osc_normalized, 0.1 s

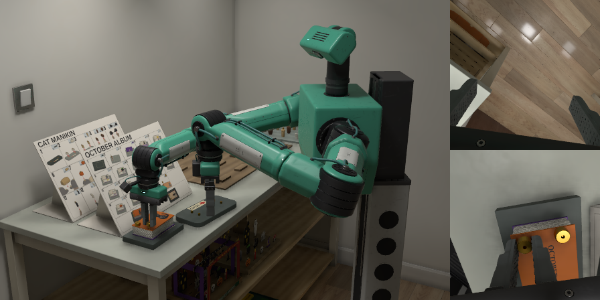R 648 152 76, 1 0 -100, 86 -51 1, 17. L 457 407 251, 0 0 -100, 0 100 0, 110. Base. Camera 453 1839 876, -2 -95 -32, -100 2 0

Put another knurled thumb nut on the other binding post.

[0.001, 0.000, -0.012, 0.000, 0.000, 0.000, 0.80, 0.000, 0.000, 0.000, 0.000, 0.000, 0.000, -1.00, 0.000, 0.000, 0.000]
